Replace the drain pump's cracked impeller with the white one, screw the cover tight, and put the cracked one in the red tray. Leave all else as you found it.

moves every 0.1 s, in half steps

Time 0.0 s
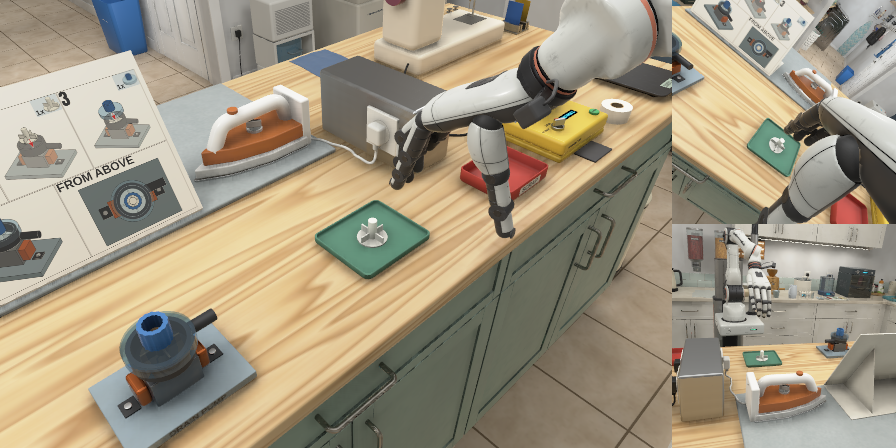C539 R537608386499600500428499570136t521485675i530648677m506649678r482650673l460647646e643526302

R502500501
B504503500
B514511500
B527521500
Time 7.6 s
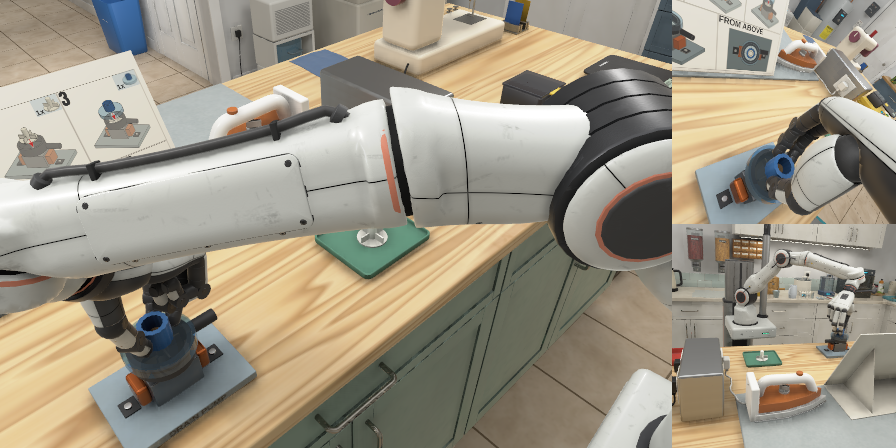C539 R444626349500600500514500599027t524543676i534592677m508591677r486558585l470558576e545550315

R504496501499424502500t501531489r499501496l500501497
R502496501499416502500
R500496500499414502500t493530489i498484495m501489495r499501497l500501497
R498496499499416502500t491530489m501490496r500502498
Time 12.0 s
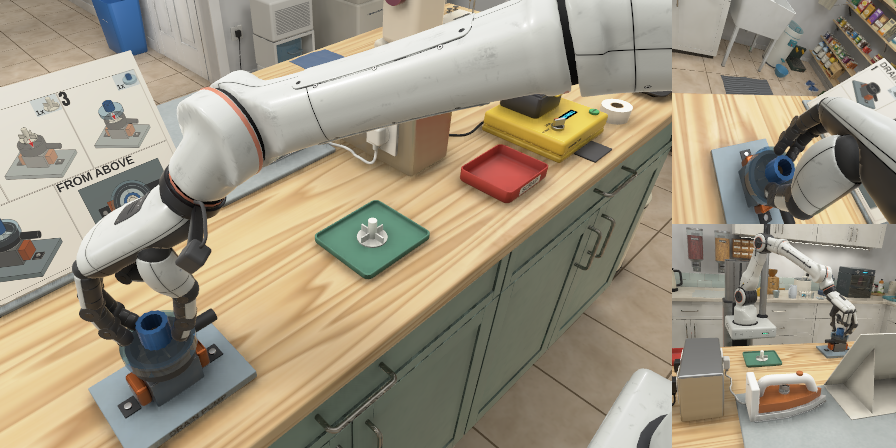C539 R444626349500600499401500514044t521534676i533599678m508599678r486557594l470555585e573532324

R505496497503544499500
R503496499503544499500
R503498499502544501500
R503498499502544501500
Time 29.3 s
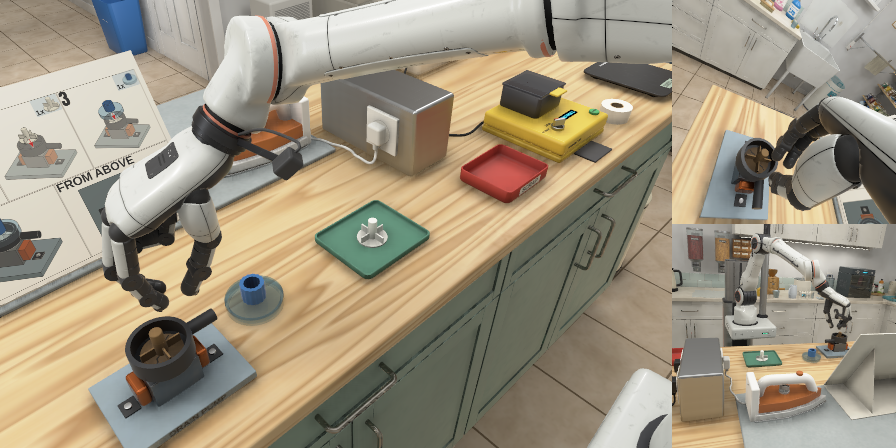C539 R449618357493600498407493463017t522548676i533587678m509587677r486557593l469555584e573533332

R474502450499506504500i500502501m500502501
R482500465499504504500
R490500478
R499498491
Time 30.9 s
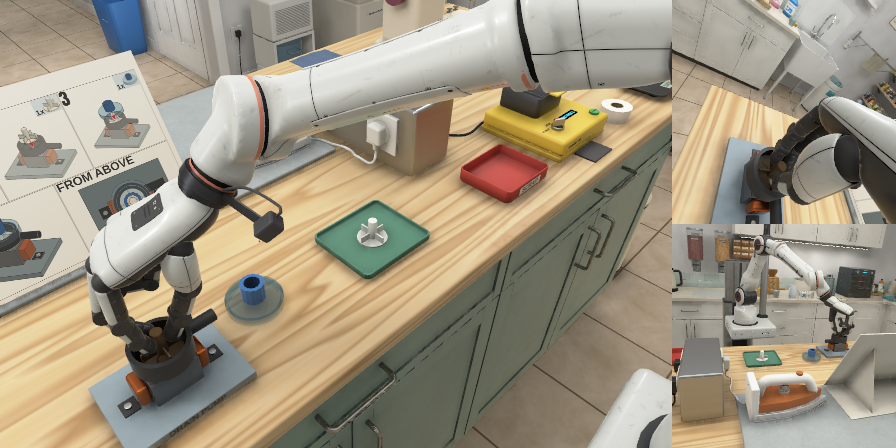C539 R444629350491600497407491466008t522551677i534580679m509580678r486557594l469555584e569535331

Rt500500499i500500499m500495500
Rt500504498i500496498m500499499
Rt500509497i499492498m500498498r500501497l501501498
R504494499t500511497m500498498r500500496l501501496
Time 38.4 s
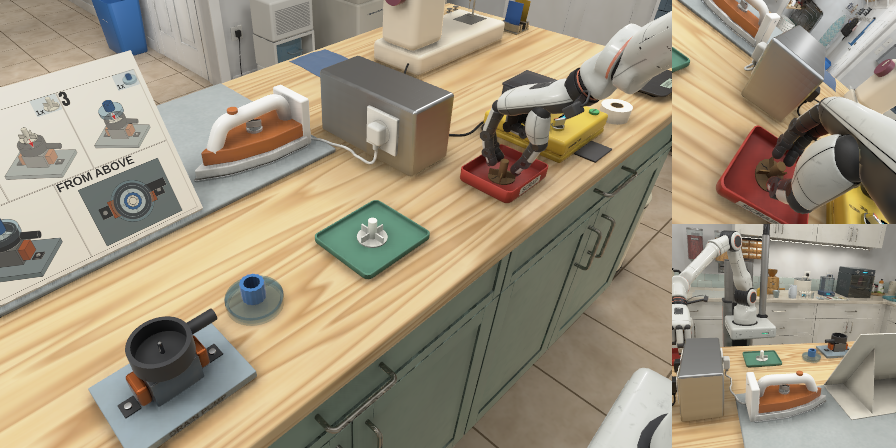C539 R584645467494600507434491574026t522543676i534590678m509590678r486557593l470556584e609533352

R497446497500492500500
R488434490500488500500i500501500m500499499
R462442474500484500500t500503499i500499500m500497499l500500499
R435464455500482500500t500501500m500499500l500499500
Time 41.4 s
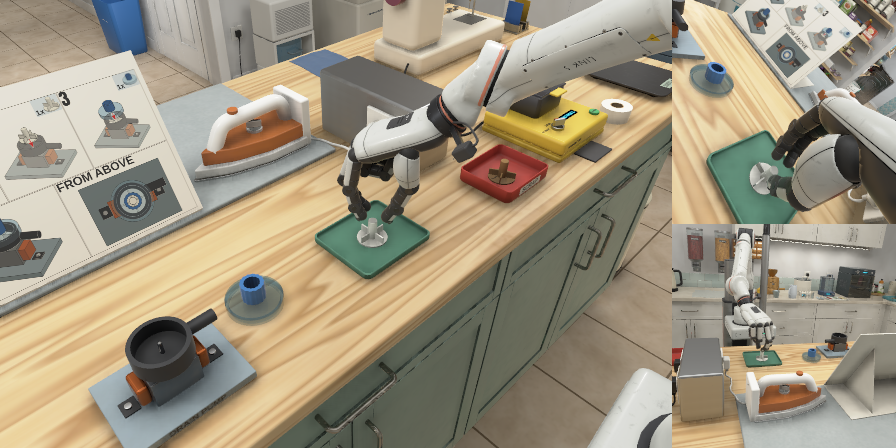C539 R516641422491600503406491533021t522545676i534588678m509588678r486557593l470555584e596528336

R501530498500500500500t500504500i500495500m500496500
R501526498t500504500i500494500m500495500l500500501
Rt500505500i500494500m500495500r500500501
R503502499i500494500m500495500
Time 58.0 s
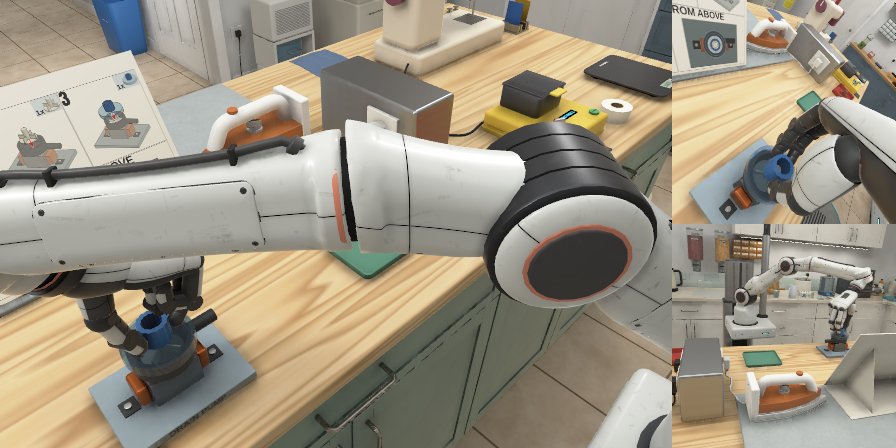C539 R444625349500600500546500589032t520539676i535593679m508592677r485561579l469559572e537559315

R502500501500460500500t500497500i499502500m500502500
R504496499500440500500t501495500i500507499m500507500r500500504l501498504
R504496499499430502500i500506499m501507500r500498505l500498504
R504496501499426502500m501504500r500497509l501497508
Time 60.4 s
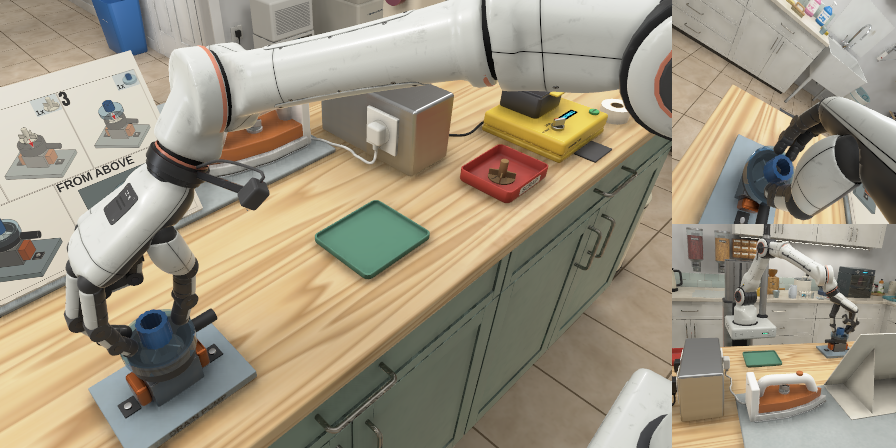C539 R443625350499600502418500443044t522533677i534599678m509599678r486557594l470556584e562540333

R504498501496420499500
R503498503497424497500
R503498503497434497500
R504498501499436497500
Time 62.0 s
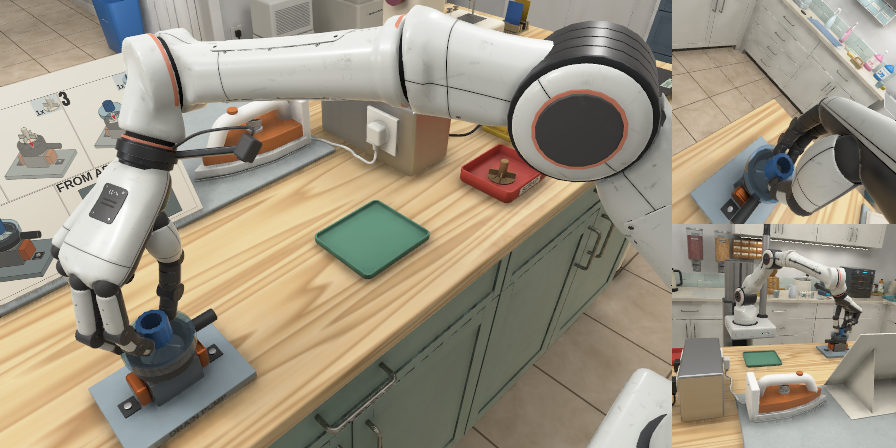C539 R444625350501600500444501417028t521542675i533592677m509591676r486558584l470558575e551549339

R503496497503578505500r500501497l500501497
R501496496503576505500m499491497r499502498
R501496496501572503500
R501496496501566503500r499502498l500501499
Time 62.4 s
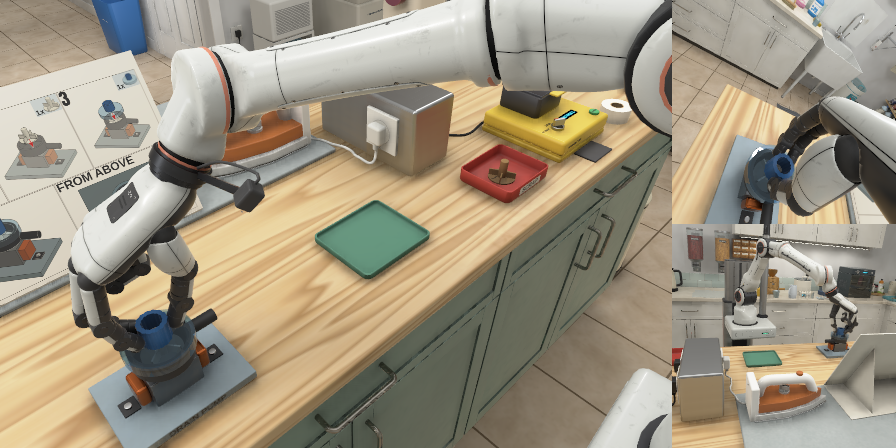C539 R444625350501600499408501460027t520542675i533592677m508590676r486559581l469559573e565537331

R501496496503556503500
R501496496503550503500
R499498497503546503500
R499498497504544501500
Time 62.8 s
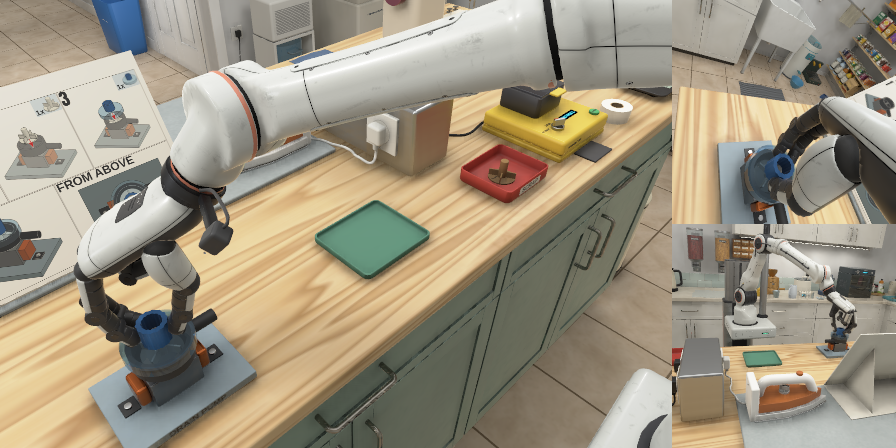C539 R444625350500600499400500498027t520542675i533592677m508590676r485560579l469560572e572533326

R499496497502544501500
R499498497502544501500
R499498497502544501500
R499498497504542501500
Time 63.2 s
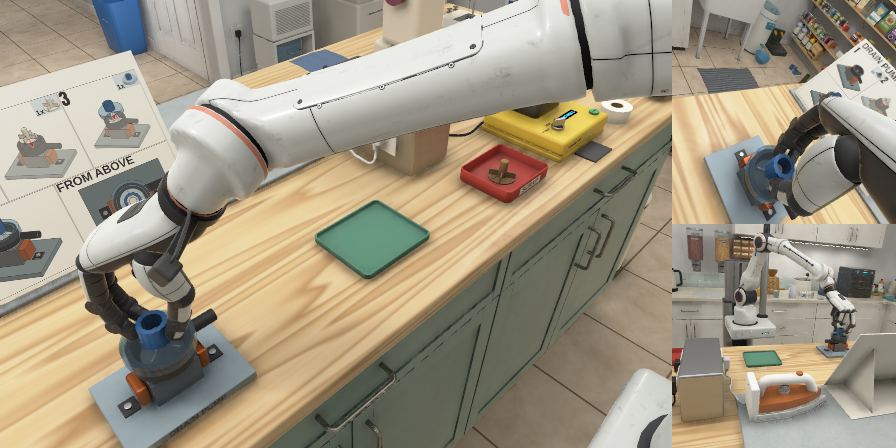C539 R444625350500600499405500532027t519542675i533592677m508591676r485560579l469560572e574532322

R499498497504544501500
R498498499503550499500
R498498499503556499500t507528490i498487496r500501500
R498496499502558501500
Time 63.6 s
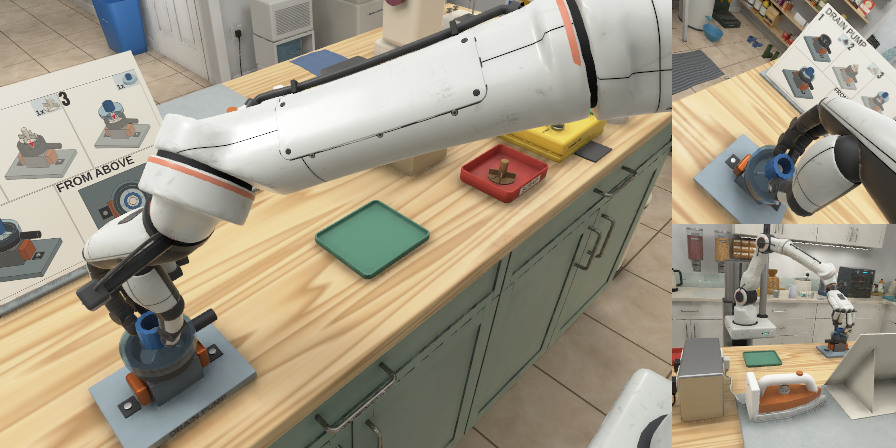C539 R444625349500600499423500564027t519543675i533592677m508591676r485561579l469560572e571532319

R498496499502566501500
R498496499503578499500
R498496499503584497500
R498496499503584499500
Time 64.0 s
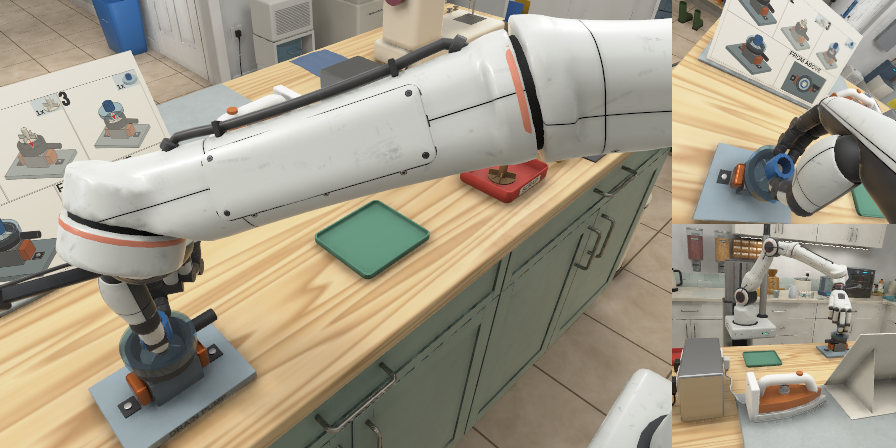C539 R444625349499600499469500595027t520543675i533592677m508591676r486561579l469560572e561538316

R497496501503582499500
R499496502501578498500
R499496502501572498500
R499496502501566498500t507526492
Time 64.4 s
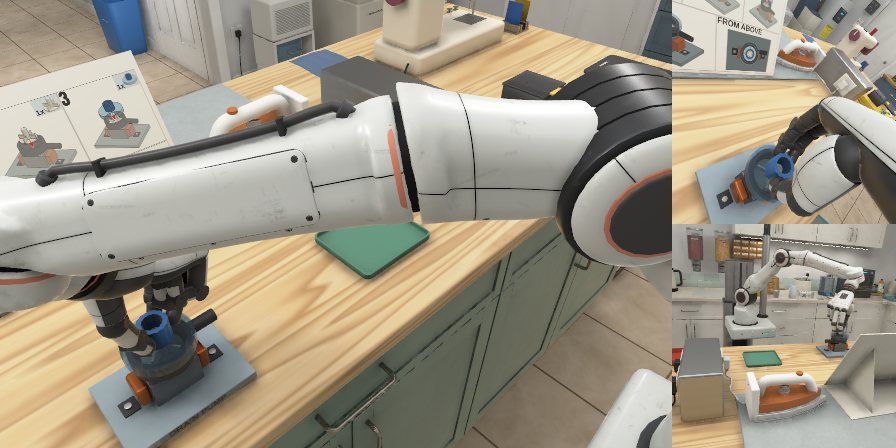C539 R444625349499600500527500596027t520543675i533592677m508591676r486561579l469560572e544551315

R501496503499548497500t503513496i499494498m500495498
R501496503t499500500i500499500m500499500
Rt500499500i500501500m500501500
Rt500499500i500501500m500502500
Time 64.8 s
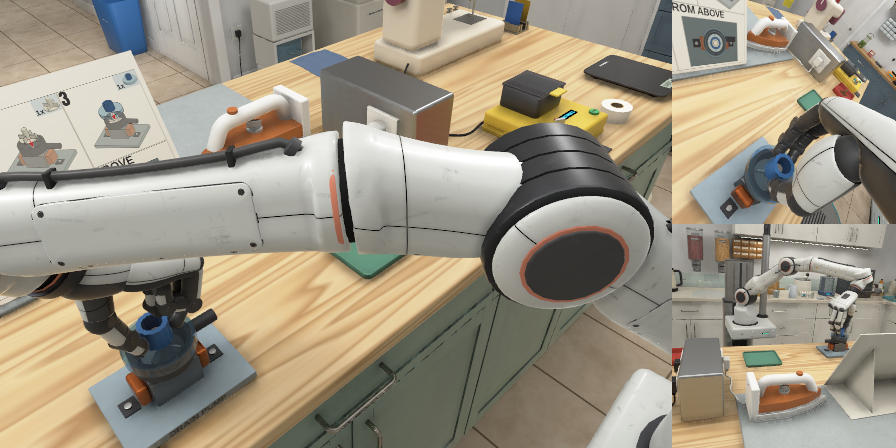C539 R444625349500600500547500588031t519541676i533594677m508592677r486561579l469560572e537560315

Rt500499500i500502500m500502500
Rt500497500i500503500m500503500
Rt501497500i500503500m500503500
Rt501496500i500501500m500502500r500499501l500499501
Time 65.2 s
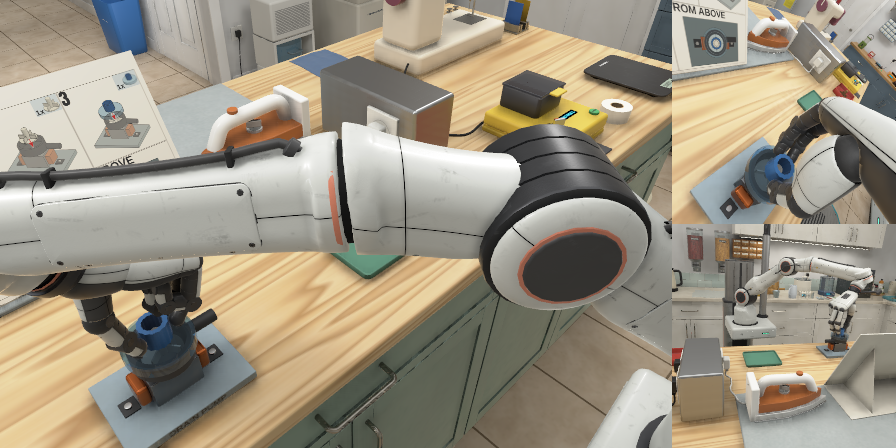C539 R444625349500600500546500589037t519538676i533597677m508596677r486561579l469560572e536560315

R504498499500482500500i500501500m501502500r500496504l501498505
R504498501500456500500t501497501m501502501r500497509l501498504
R504496499499440502500i500501501l501498507
R504496499499432502500m500501501r500500505
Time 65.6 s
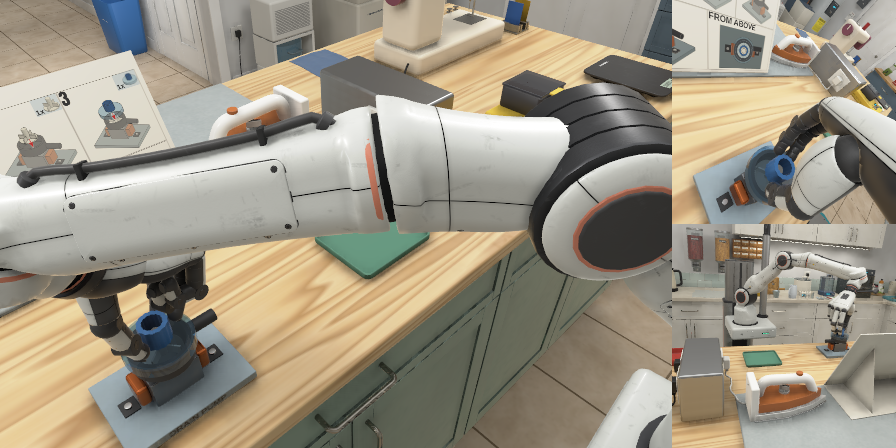C539 R444625349500600500520500598043t521534676i533598678m509598678r486557588l469557578e545550315

R504496499501424503500i500501500m500501500r500500503l500500504
R504496501501420503500r500500503l500500502
R504496499499416502500r500500503l501500502
R504496499499414504500r500500503l501500502
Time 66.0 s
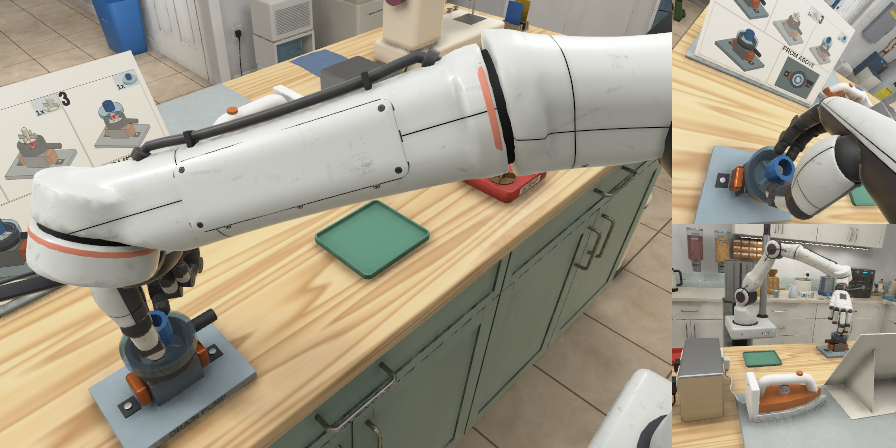C539 R443626349501600501461500592044t521534676i533599678m509599678r486557592l469556582e561538316

R504496501499422504500l501500502
R504496501499432504500l500499502
R504496501497438503500
R506496502497442503500
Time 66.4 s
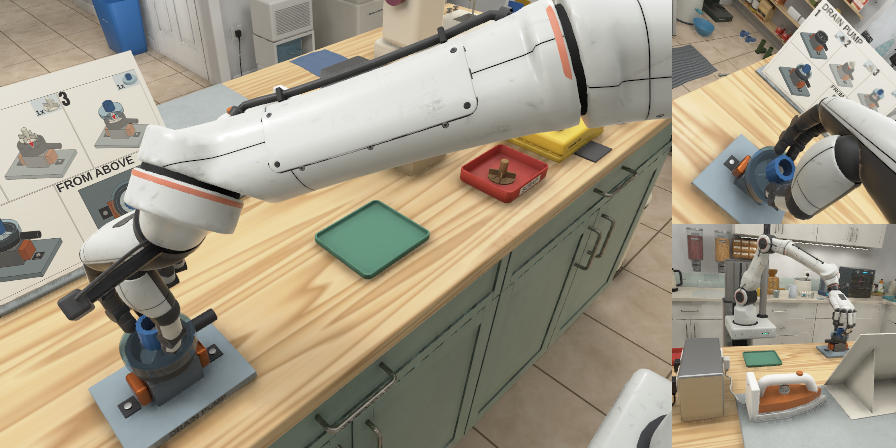C539 R444626349501600501419500559044t521534676i533599678m509599678r486557594l469555585e571532320

R504496501499450504500l501500500
R503496503499456502500
R503498503497456501500
R503498503497456501500
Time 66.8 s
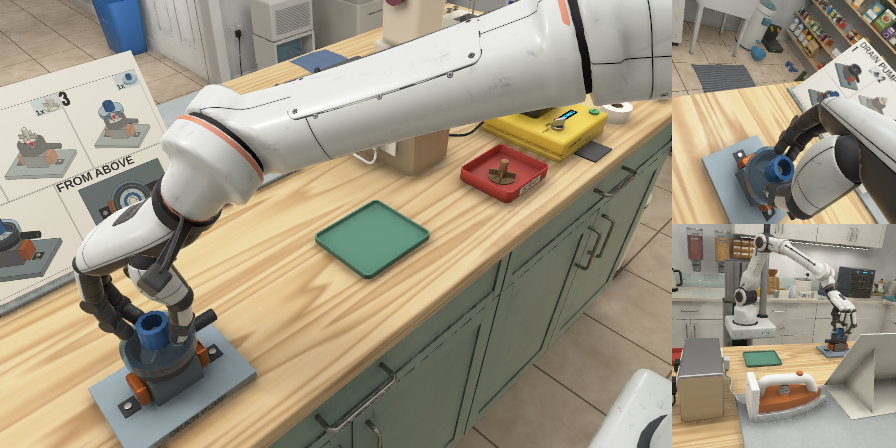C539 R444625349501600501403500526044t521534676i533599678m509599678r486557594l470556584e573532322

R503498503497456501500
R502498501497456501500
R502498501497456501500
R504498501497454501500
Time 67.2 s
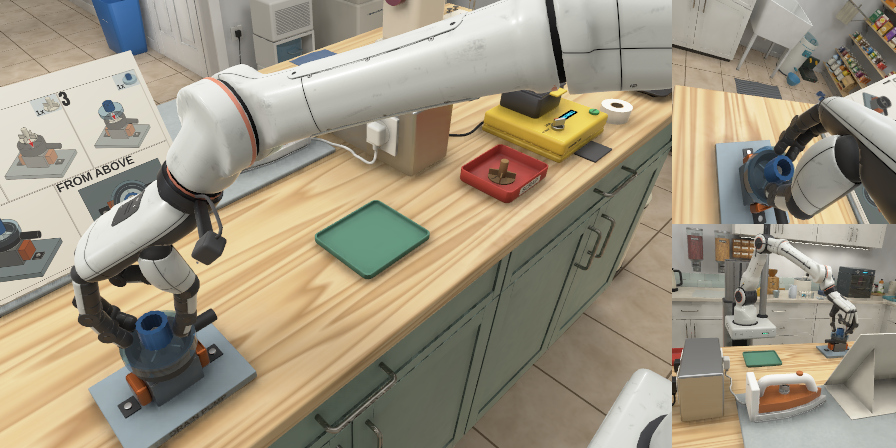C539 R444625350500600502400500493044t521534676i533599678m509599678r486557594l470556584e571533326

R504498501497452501500
R501498503497444501500
R502498501496436499500
R501498503496430499500
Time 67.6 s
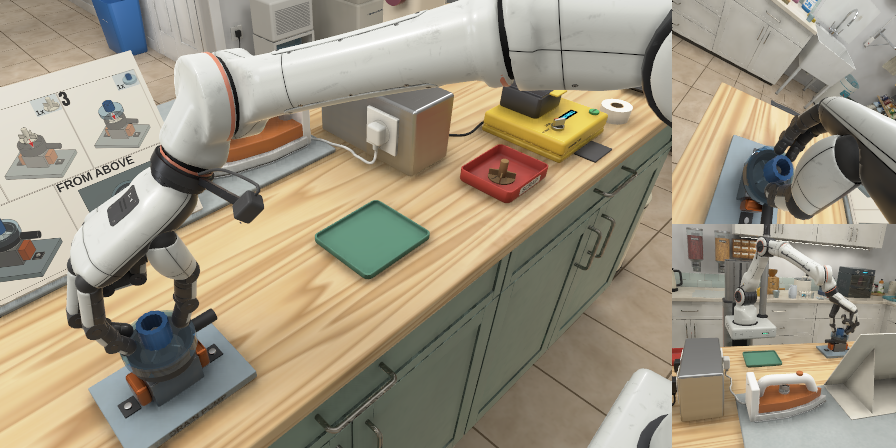C539 R444625350500600502412500452044t521534676i533599678m509599678r486557594l470556584e564538332

R502498501496426499500
R504500501496420499500
R504500501498424499500
R503500503499432497500
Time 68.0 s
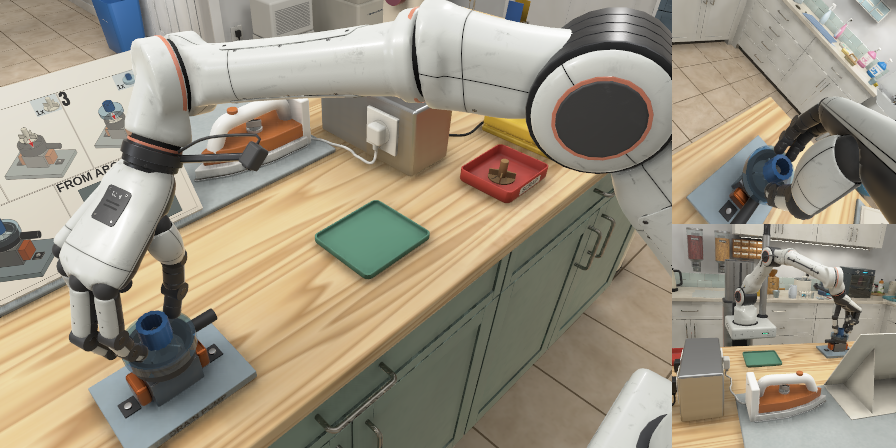C539 R443625350498600501452500412044t521534676i533599678m509599678r486557594l470556584e550550339

R504498501497436497500
R502500501497452495500t500505500i500495500m500495500
R503500499499476496500t500511500i500490500m500489500
Rt501504500i500499500m500499500
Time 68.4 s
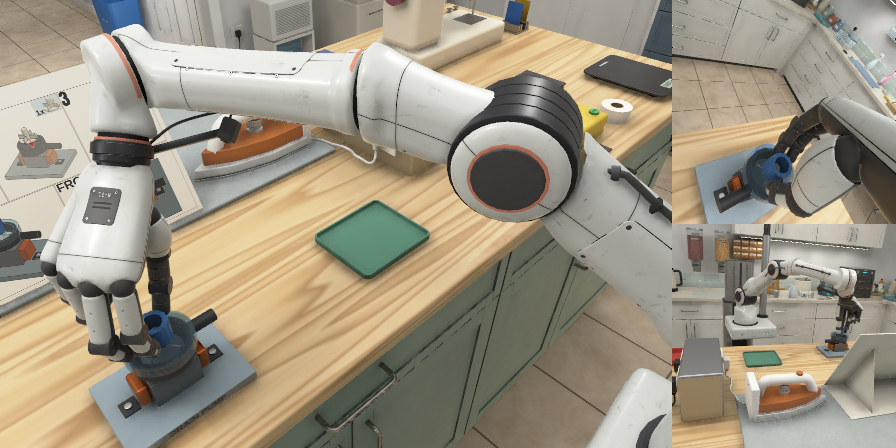C539 R443625350498600501484500401038t521537677i533596678m509596678r486557594l470556584e539564343

Rt502512497i499495499m500496498r500500497l500500497
Rt503524492i498490496m500492495r500500496l501500496
Rt504531489i498485496m499487495r500500496
R504498499500514500500r500500496l501501496
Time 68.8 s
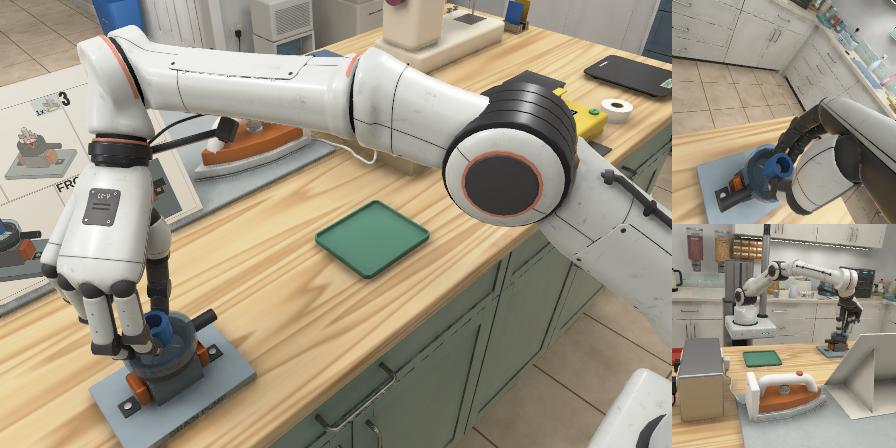C539 R443625350500600501485500401028t521543675i533594677m509592676r486557590l470556581e538565343

R505498497500536500500t504530490i498483496m499487496r500500496
R503498497500552500500i498483495r500501496l501501497
R503498497499560502500m500488496r500501496l500501497
R503498497499570502500t505531489r500501496l500501497
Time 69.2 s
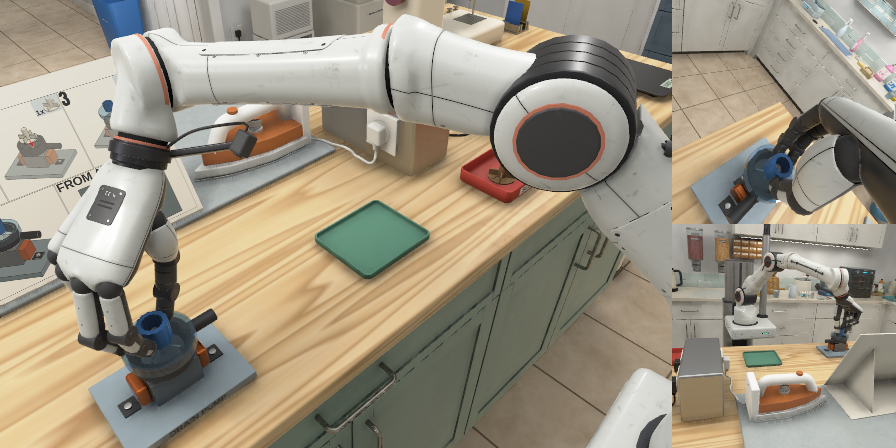C539 R443625350501600500453501412027t520543676i534593677m508590676r486558585l470557576e548552340

R503498497501578503500
R503498497501578504500r499501497l500501497
R504498495503574505500
R502498494503570503500t506531489m500490496r500502498l500501498
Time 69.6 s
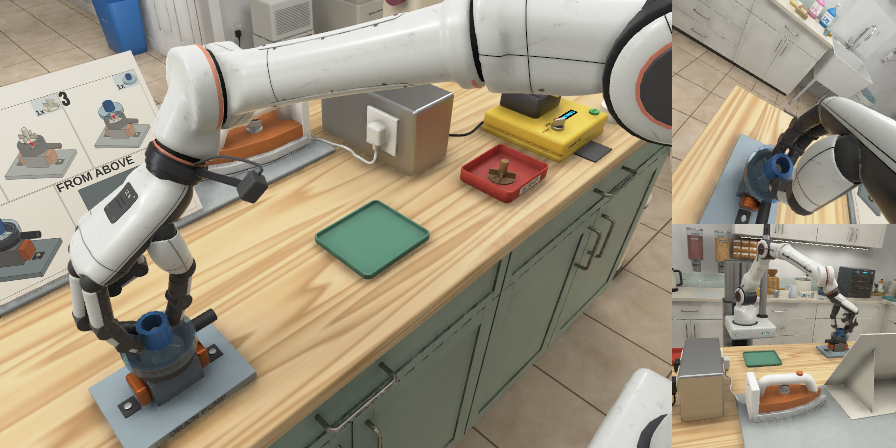C539 R444625350501600500412501452027t519543676i534592677m508589676r486559581l469559573e563539333

R502498494501562503500
R501498496501554503500t507532489r500502499
R501498496503548503500
R501498496503546503500
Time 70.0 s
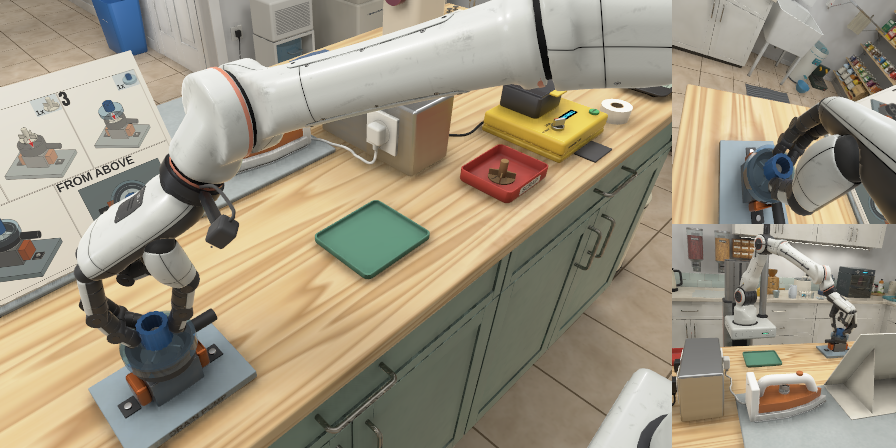C539 R444625350500600500400500492027t519543676i534592677m508589676r486561580l469559572e571533327

R499498496502544501500
R499498496502544501500
R499498496502544501500
R499498496502544501500
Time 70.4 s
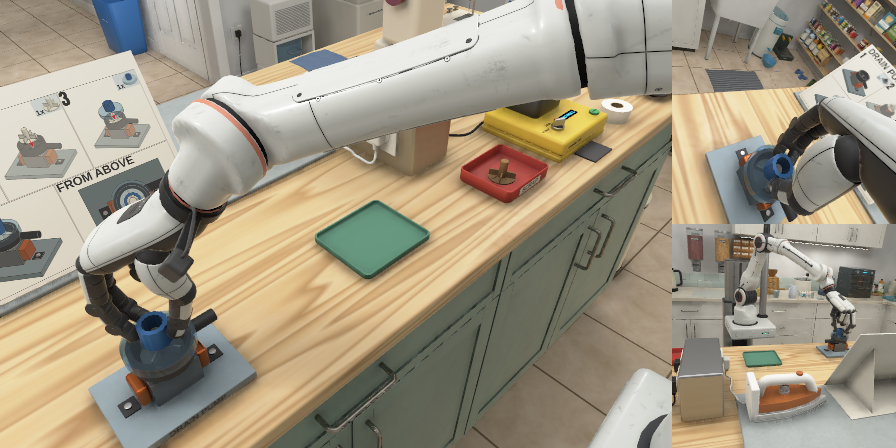C539 R444625350500600499403500526027t518543676i534592677m508590676r486561580l469559572e573532323

R499498496502544501500
R499498496502546501500t509532489r499501499
R499498496502550501500
R497498497502556501500
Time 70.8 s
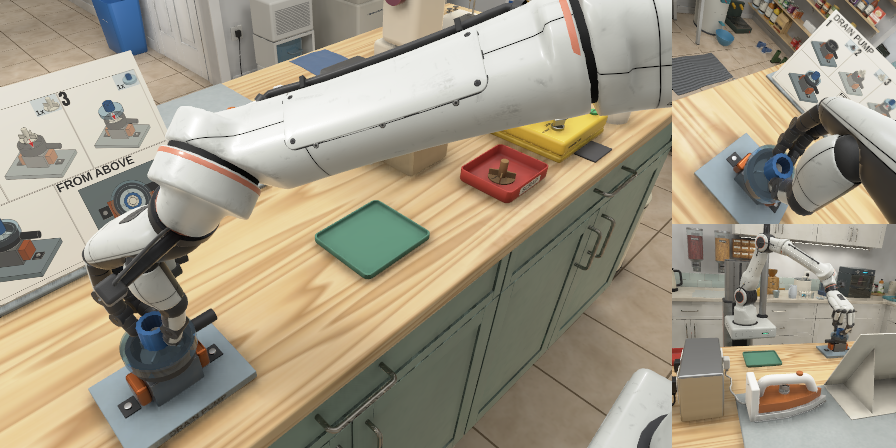C539 R444626350500600499418500558027t519543676i534592677m508590676r486561579l469559572e572532320

R497498497504560501500
R497498497504570499500
R497498497503580499500
R496498499503586499500
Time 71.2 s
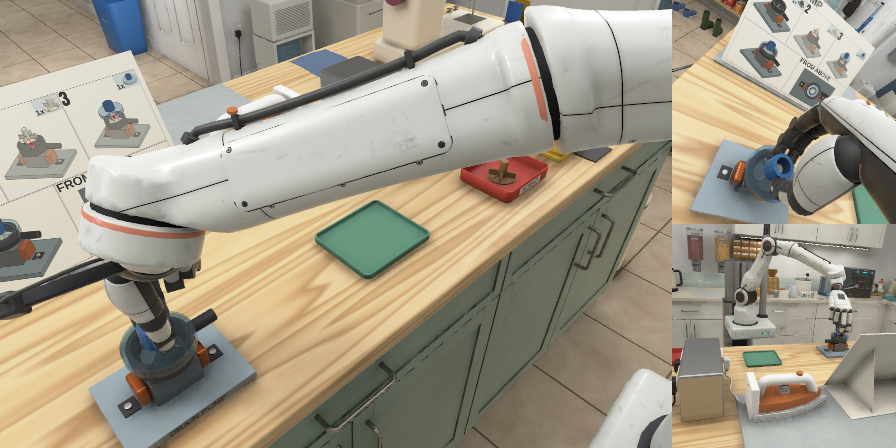C539 R444626349499600500458500591026t516543675i534592677m508591676r485561579l469559572e563536317

R498498499503586499500t513531489m500488495
R500498500501582498500
R500498500500578500500t517531490
R502496501501572498500t521530490
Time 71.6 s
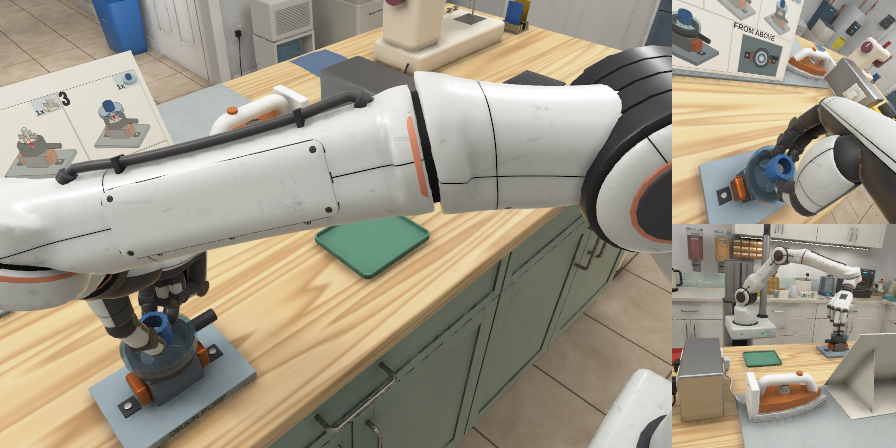C539 R443626349498600500517500599025t509544674i535590677m509592677r485561579l469559572e547548315

R504496501499568497500t524529490i496488496
R506498500499546497500t523529491m499484494
hold
Rt525528491m499487495
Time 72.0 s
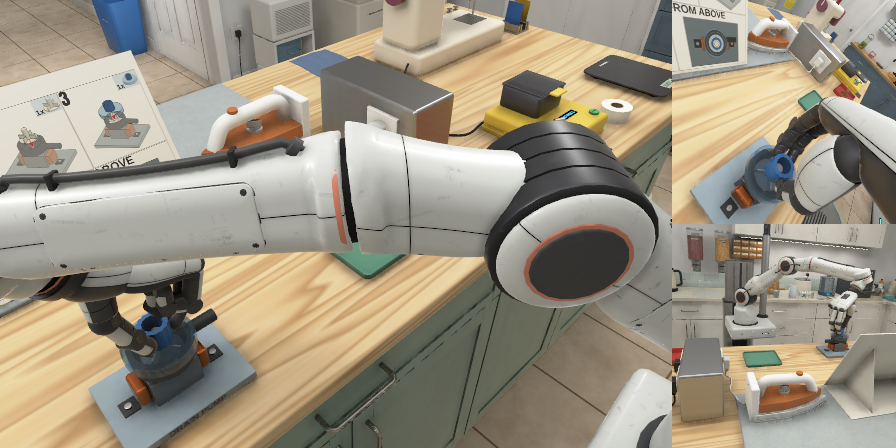C539 R444626349499600500546500589025t511545674i534591677m509592677r485561579l469559572e537559315

hold
Rt516522493i497489497m499489496
Rt508508499i499496499m500496499
R502498501500502500500t500499500i500501500m501500500
Rt501499500i500501500m501501500
Rt501498500i500502500m500502500
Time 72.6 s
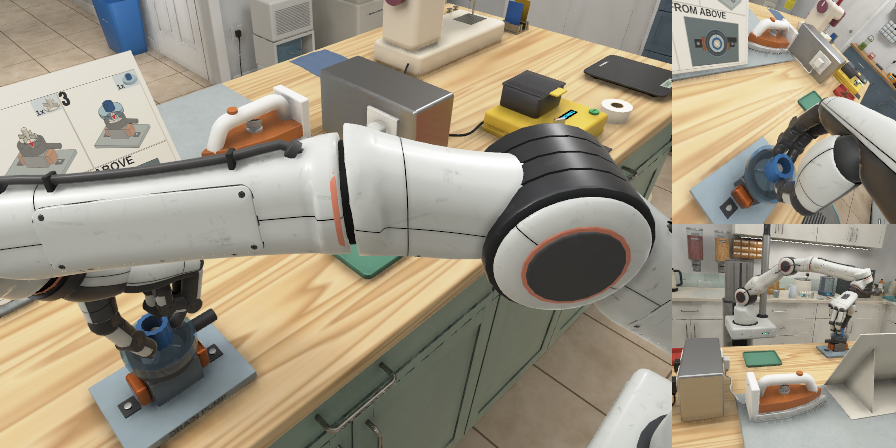C539 R444626349500600501546500589028t510544675i535593677m509593677r485561579l469559572e537560315

Rt501498500i500502500m500502500
R504496501t502494500i500505500m500505500r500499501l500499501
R504486501499498502500t507486501i499511500m500512500r500498506l501498505
R504470501499494502500t508482502i499516501m500516501r500498505l502496506
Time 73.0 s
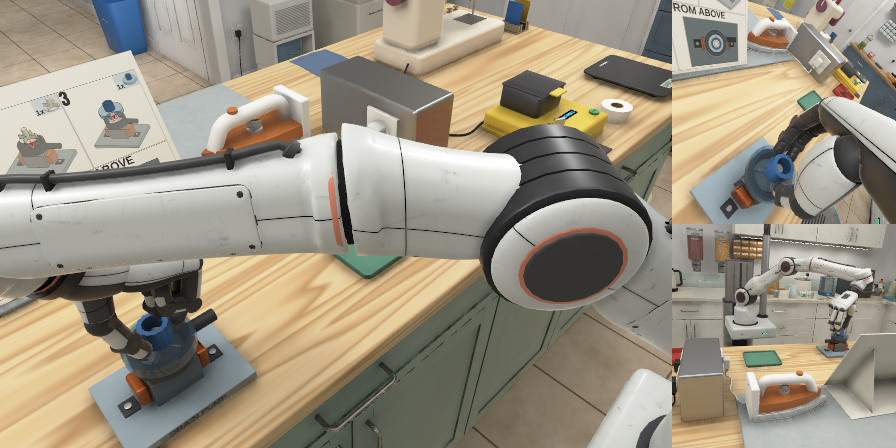C539 R444625349499600500546500589043t513536675i534600677m509600677r486560582l469558574e537559315

R506450500500490500500t507482502i500518501m500517501r500498509l501498507
R509436499500486500500t504483500i500517500m500516500r500500505
R521428494500478500500t502483500i500517500m500516500r500501505l500500503
R538430493500472500500t501483500i500517500m500517500r500500503l501500502
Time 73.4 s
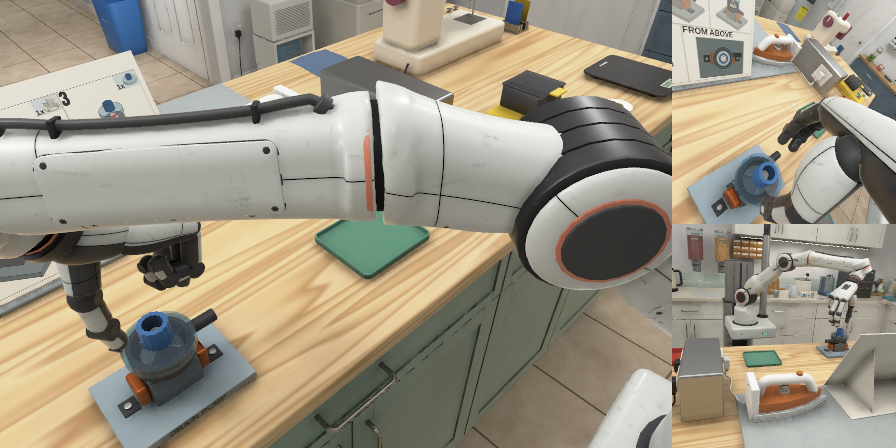C539 R445612349499600500535500594089t520512676i534624678m509623678r486559590l469556581e542553315

R552438489500468500500t501483500i500514500m500517500l501500503
R556452488500468500500t501484501i500516500m500517500r500499502
R552462487500472500500t501485499i500514499m500515500l500500502
R543468490500478500500t500489498r500499501
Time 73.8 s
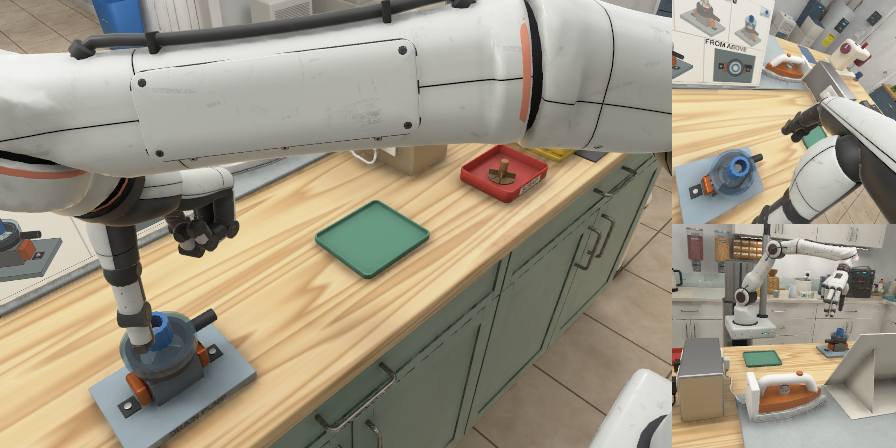C539 R456602346499600500513500599135t521490677i534646678m509646678r486558593l470555584e561538314

R531476493500482500500r500499501
R525484495500488500500
hold
R506496500
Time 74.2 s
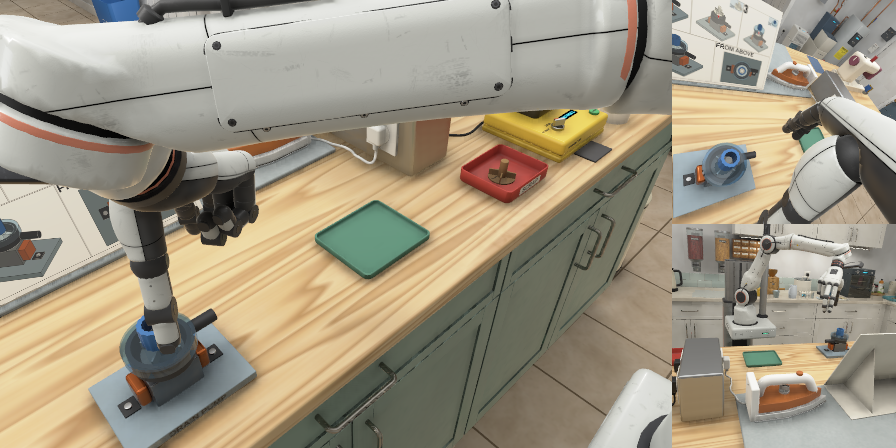C539 R461598345499600500503500600136t521484675i534649677m509649678r486557594l469555585e569533314

hold
hold
hold
hold
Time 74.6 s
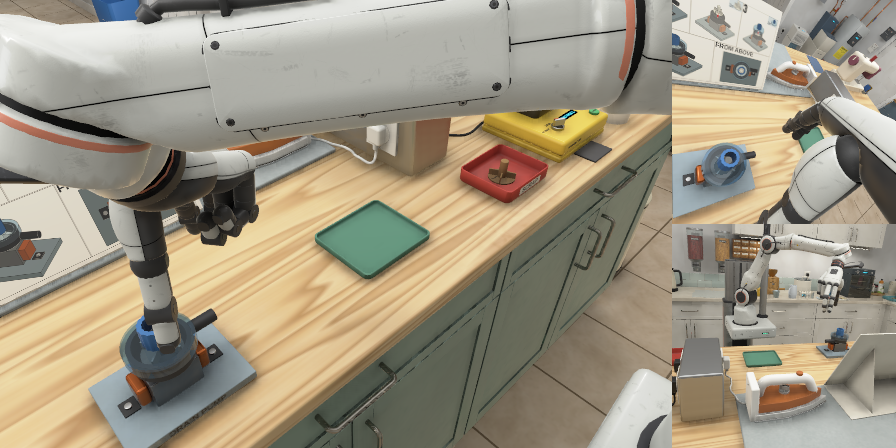C539 R461598345499600500503500600136t521484675i534649677m509649678r486557594l469555585e569533314

hold
hold
hold
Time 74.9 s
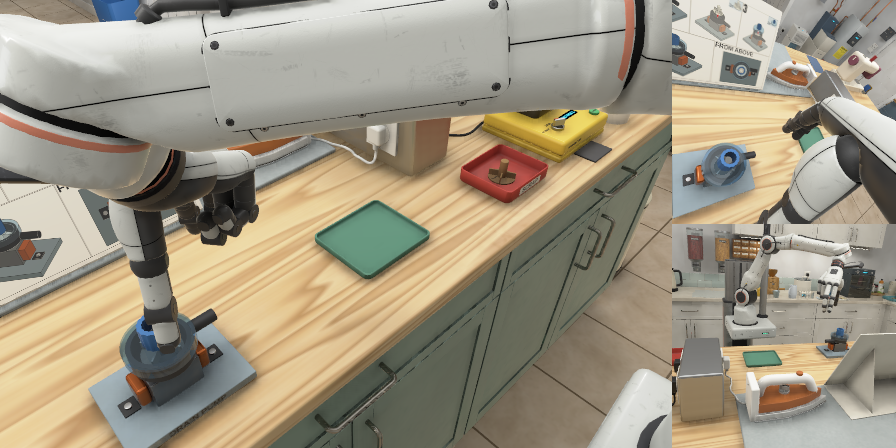C539 R461598345499600500503500600136t521484675i534649677m509649678r486557594l469555585e569533314

hold
hold
hold
hold
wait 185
done
